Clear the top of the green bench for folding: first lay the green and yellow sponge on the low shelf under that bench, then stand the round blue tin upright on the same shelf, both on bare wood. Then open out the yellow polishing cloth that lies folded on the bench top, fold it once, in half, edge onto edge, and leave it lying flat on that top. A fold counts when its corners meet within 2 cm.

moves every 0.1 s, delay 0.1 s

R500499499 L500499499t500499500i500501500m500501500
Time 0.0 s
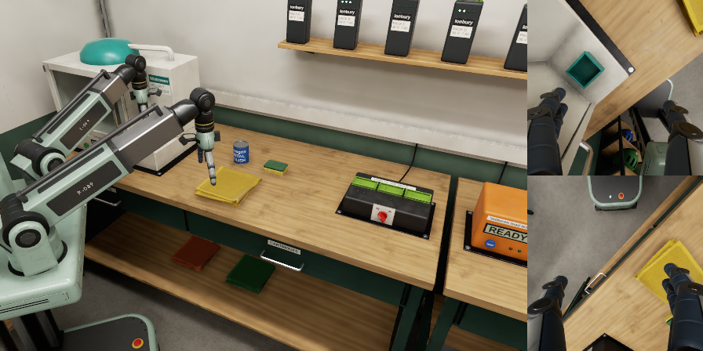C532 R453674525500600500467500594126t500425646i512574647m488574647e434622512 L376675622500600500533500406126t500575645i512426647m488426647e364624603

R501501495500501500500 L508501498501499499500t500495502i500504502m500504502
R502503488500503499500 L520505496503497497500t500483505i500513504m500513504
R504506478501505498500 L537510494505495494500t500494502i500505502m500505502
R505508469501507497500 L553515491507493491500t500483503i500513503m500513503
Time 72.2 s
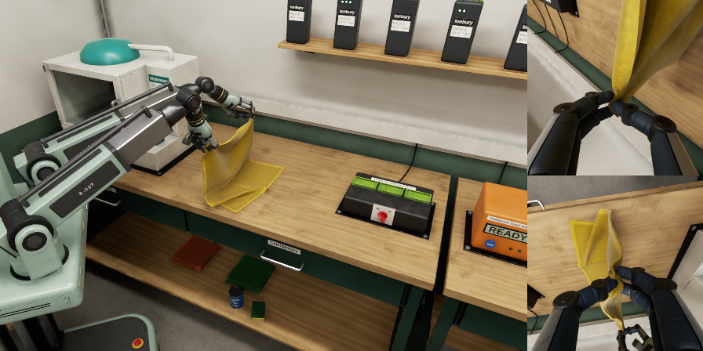C532 R446676560511591539411492544000t500496640i512509645m488508645e422629520 L481676634568567529427562529000t500504641i512490645m488492645e420640602

R459549520498482499500 L459548520503504518500
R458549520498482499500 L459547520503504518500
R457548521499482499500 L458547520502504517500
R457547520500482498500 L458547521502504517500
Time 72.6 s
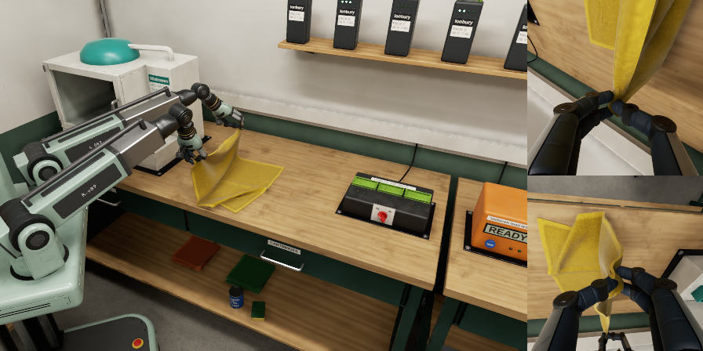C532 R432691567505592539404494527000t500496640i512509645m488508645e413642525 L468692641556578528418546534000t500504641i512490645m488492645e415648608

R457546520500482498500 L457546521502504517500
R456546520500482498500 L457545521502504517500
R456545521500482499500 L457544521502505517500
R457544520500483499500 L458543521501504516500
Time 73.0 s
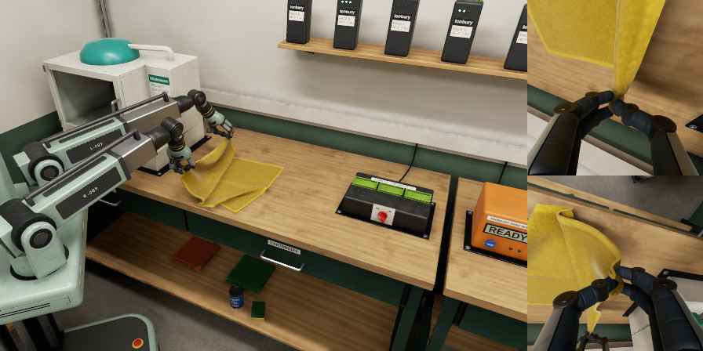C532 R419706573499592539400496508000t500496640i512509645m488508645e404654529 L454706647543586528413531538000t500504641i512491645m488492645e410656613

R461539519501484499500 L461539519501504515500
R464534517501486499500 L464534518501504513500
R467528515501488499500t500521487 L468528516501504512500m500521489
R470524514501489499500 L471523515500503510500
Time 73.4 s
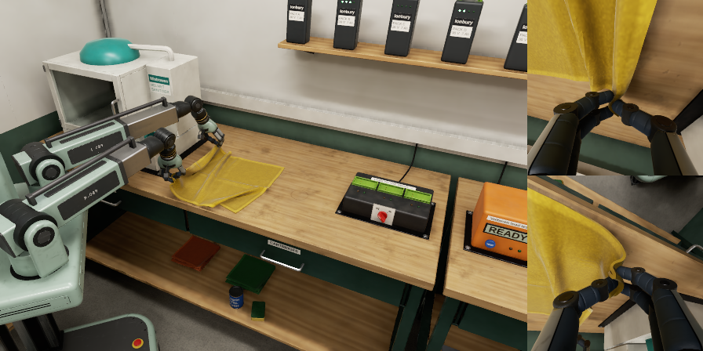C532 R407718579494592539400497492000t500496640i512509645m488508645e397663534 L442718653531591527411517542000t500504641i512491645m488492645e406663619

R471522514501490499500 L473520513500503510500
R473520513501490500500 L474519512500502509500
R476517511501492500500 L477517511501502508500t500477485
R481513509501493500500 L481514509500502506500t500478486
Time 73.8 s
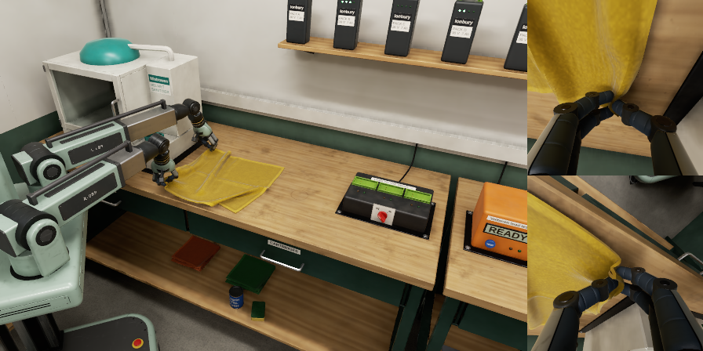C532 R399724583491591539402498483000t500496640i512509645m488508645e393668536 L435724657523594526411510545000t500504641i512491645m488492645e404667622

R488508505t500512494i500486494m500487493 L488508506t500487492i500514493m500513493
R494504502t500494502i500501500m500502499 L493504503500501502500t500505501i500499499m500497500
Rt500481505i500512502m500513501 Lt500518504i500488501m500487502
Rt500479505i500514501m500515501 Lt500520504i500486501m500485501
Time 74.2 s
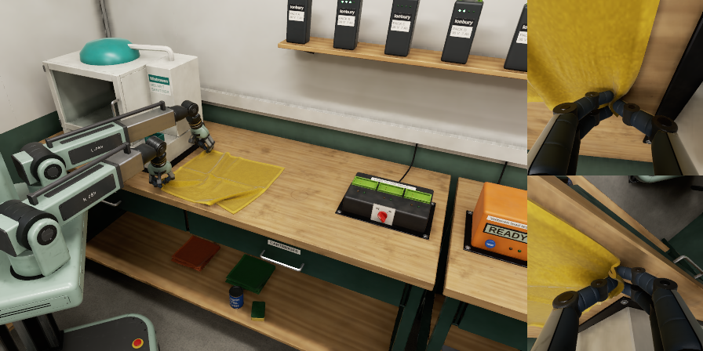C532 R395727584489591539402498478000t500494641i512511645m488511646e390671538 L431727659520595526411506546001t500507642i512490645m488489645e402669624

Rt500481504i500513501m500513501 L500499499t500516503i500488502m500488501
Rt500493501i500505500m500506500 Lt500506501i500495501m500495501
Rt500499500m500501500
R500498500t500495499i500506500m500506500 L501497499500500501500t500506500i500494500m500494500
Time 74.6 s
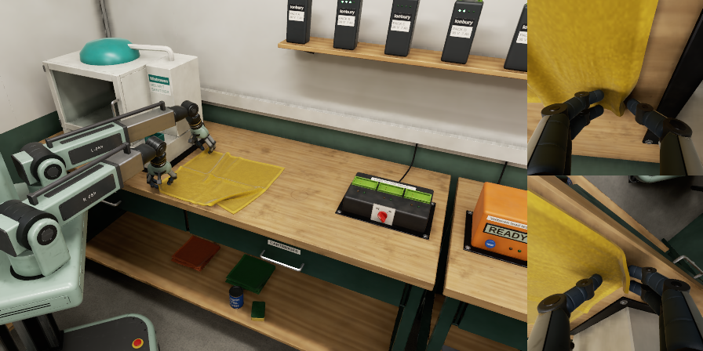C532 R395727585489591539403498478033t500474646i512524646m488524646e390671538 L430727659520595526411506546031t500525646i512477647m488477647e402669624

R500492500501498500500t500495500 L501491499i500493500m500493500
R500484500501496499500 L500484499499499503500t500505500
R499476500501493499500 L498475499498499504500
R497471501501492499500 L496470499498499505500
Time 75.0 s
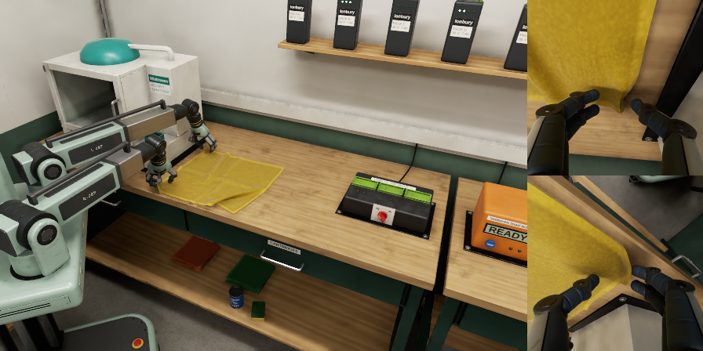C532 R395725585488591540403498476043t500470646i512529647m488529646e390670538 L430725659518595525411505546042t500530646i512471647m488471647e403668624

R495471503502492500500 L493470499498499505500
R494476504502493500500 L491475498498499505500
R495484504 L492483498
R497491502
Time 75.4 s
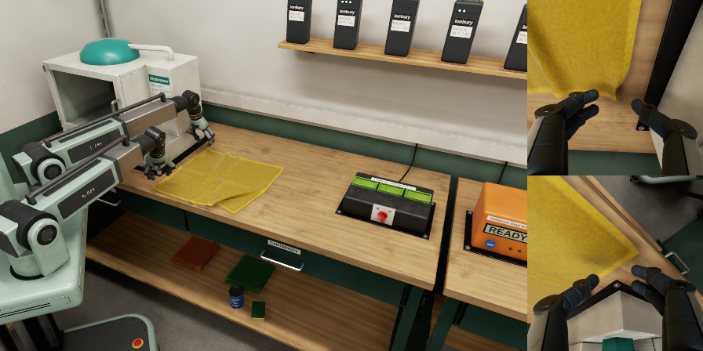C532 R393716586486590540405499468043t500469646i512530647m488530646e391663539 L428716658513596523411501545043t500531646i512470647m488470647e404660625

hold
R499498500500499500500
hold
hold
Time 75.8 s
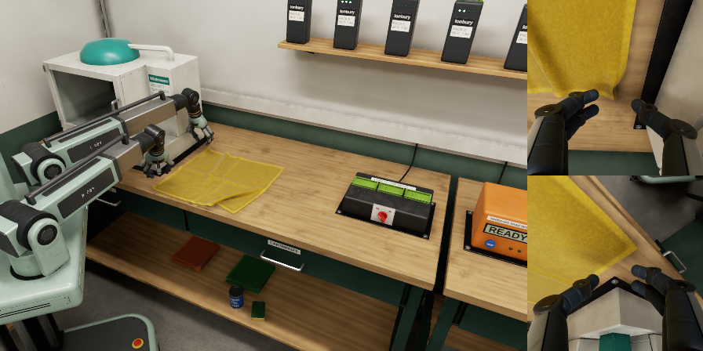C532 R392715586485590540406499466043t500469646i512530647m488530646e390662539 L427715658512597523410500545043t500531646i512470647m488470647e404658626

R499506498499497499500 L499507497498500501500
R498514496499493499500 L498515494497499502500
R496522494498490499500 L497524491496499502500
R495527494498488499500 L497528490495499503500
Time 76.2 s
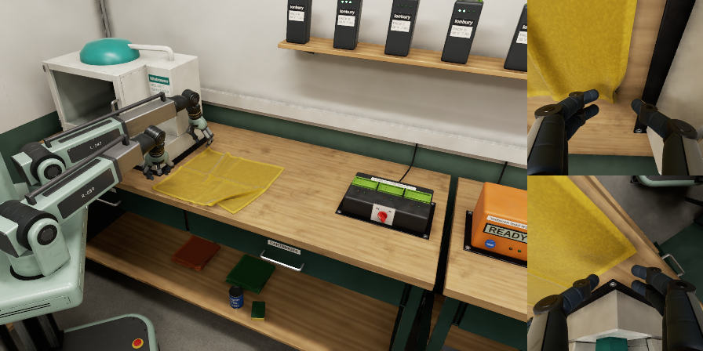C532 R392717586484591539407500462043t500469646i512530647m488530646e390663540 L427718657510597521410500544043t500531646i512470647m488470647e404659626

R495527494498490499500 L497528491496499502500
R497524496498492499500 L498525494497499502500
R498519497 L499519496
R499514499t500501500 L500515498t500499500i500501500m500501500
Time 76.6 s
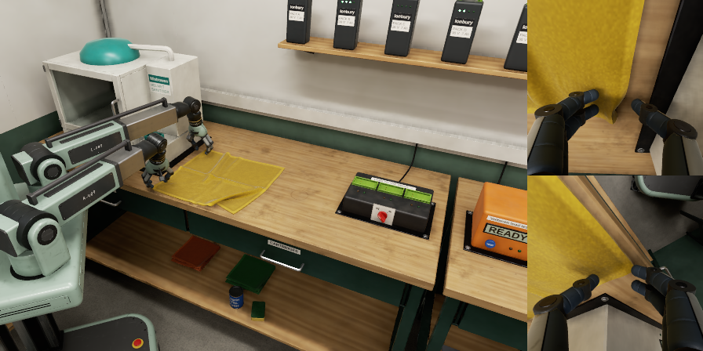C532 R391727584481592535412500452043t500469646i512530647m488530646e391670541 L426727655508598517410500543043t500531646i512470647m488470647e404667626

R501509500t500507498i500495499m500495499 L502509498t500493499i500505499m500505499
R503504501t500505500i500495500m500496500 L503504498t500495500i500505500m500505500
R504501501t500504500m500496500 L504502497t500496500m500505500
R506501502t500503501m500496501 L504502497t500496500i500504500m500505500
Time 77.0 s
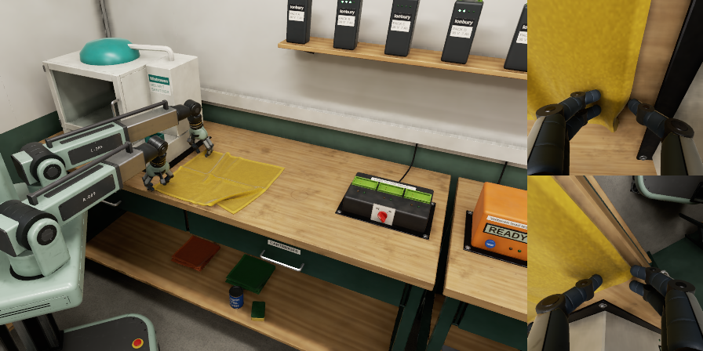C532 R391728584481592534412500452036t500475645i512529646m488526646e391672541 L427729654508598517410500543034t500526645i512474646m488475647e405669626

R506501502t500504500i500495500m500496500 L504502497t500496500i500504500m500505500
R506501502t500505500i500489500m500495500 L504502497t500495500i500504501m500505500
R506501502t500505500m500495500 L505502497t500496500m500505500
R506501503t500505500i500488500m500495500 L505502497t500495500i500504501m500505500
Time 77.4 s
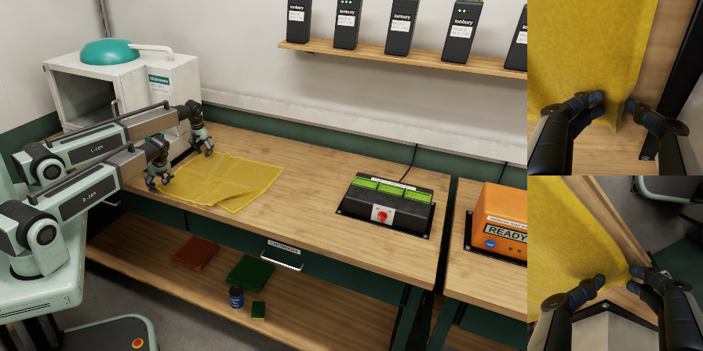C532 R392728585480592534412499452027t500479645i512525647m488522646e392672542 L428729654508598517410500543025t500521645i512478646m488480647e406669625

R506502503t500505500i500495500m500495500 L505502497t500495500i500504501m500505500
R506501503t500505500i500495500m500495500 L505502497t500496500i500503501m500505500
R506501502t500505500i500495500m500495500 L504502497t500495500i500503501m500505500
R506502502t500505500m500495500 L504502497t500496500i500503501m500505500
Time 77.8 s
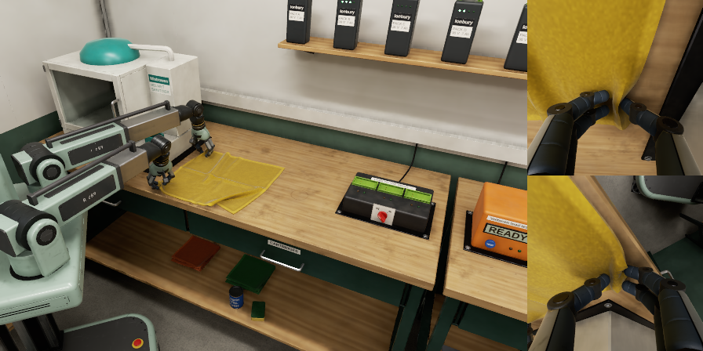C532 R393728586480592534412499452015t500485645i512519647m488516647e393672543 L429729653508598517410500543013t500516645i512485646m488486647e407669625

R506502502t500505500i500495500m500495500 L504501497t500495500i500503501m500505500
R506502502t500505500i500495500m500495500 L504501497t500495500i500503501m500505500
R505502502t500505500i500495500m500495500 Lt500495500i500503501m500505500
R504500502t500505500i500495500m500495500 L502500499t500495500i500503501m500506500
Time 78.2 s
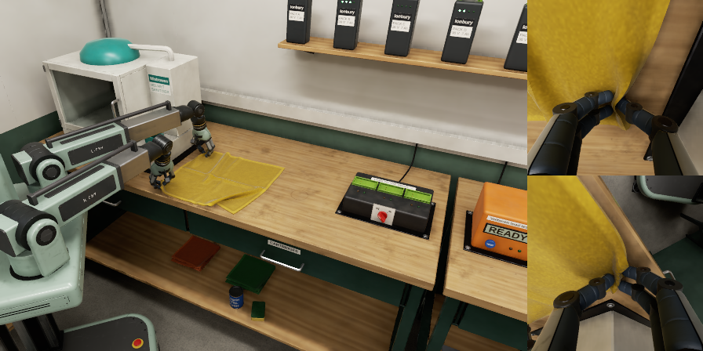C532 R394728586480592534413499452005t500491646i512516647m488511647e395672544 L430729652508598517410500543003t500511646i512490646m488491647e408669624

R503490501t500505500i500494500m500494500 L502493499t500494500i500503501m500507500
R503479501t500506500m500493499 L501484499t500498499i500504501m500508499
R502465500t500506499i500494500m500491499 L501474499i500505500m500508498
R501457499t500502498i500494499m500496498 L500466499t500498498i500507499m500505498
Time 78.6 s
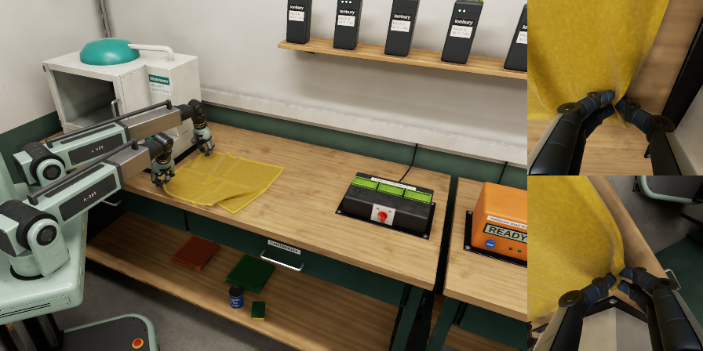C532 R395724587481592534412500452001t500493648i512512647m488510649e395668544 L431726652508598517410500543002t500512647i512493647m488494649e409666624

R500453499t500502498i500493499 L500463499i500507499
R500452499i500493499 L500462500t500488495i500507497m500510496
R500452499i500493499 L500462500t500475487i500516491m500520490
R500452499i500493499 L500462500t500465478i500524485m500528483
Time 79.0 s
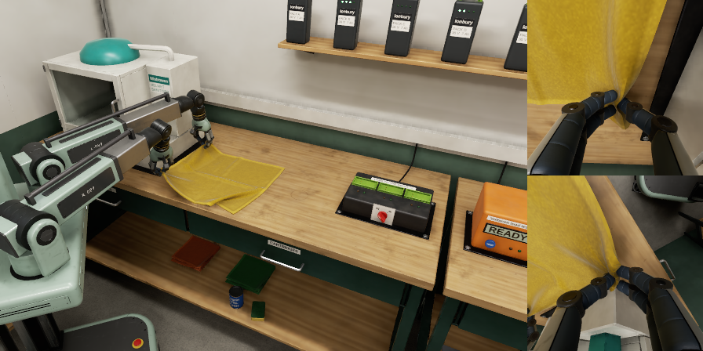C532 R395709587481592534412500452000t500491647i512508648m488509648e395656544 L431714652508598517410500543000t500512647i512495647m488495648e409657624

R500455499i500496498 L500465499t500464476i500526484m500529482
R500460499t500517491i500487493m500487494 L500468499
R500472499t500529483i500478488m500478489 L500478499
R500484499t500536475i500472483m500472483
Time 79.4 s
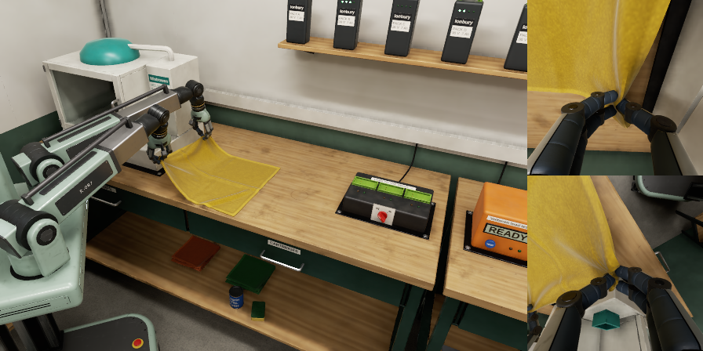C532 R395697587481592534412500452000t500492646i512507647m488507647e395646544 L431704652508598517410500543000t500510646i512496647m488496647e409648624

R500493499i500472484m500472484
Rt500534476
Rm500473484
hold
hold
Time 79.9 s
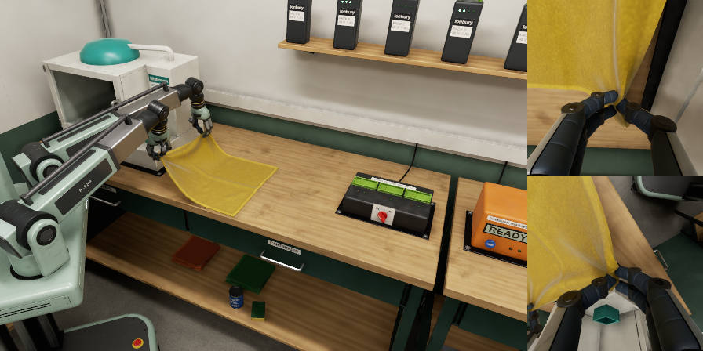C532 R395695587481592534412500452000t500493646i512507647m488507647e395645544 L431703652508598517410500543000t500510646i512496647m488496647e409647624

hold
hold
R501499499
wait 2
R509500494499504501500 L509496495501501499500
R518501489497509502500 L518493491502502498500
R530502482494515503500 L530489485503503497500
R538502477492519503500 L538486480504504496500
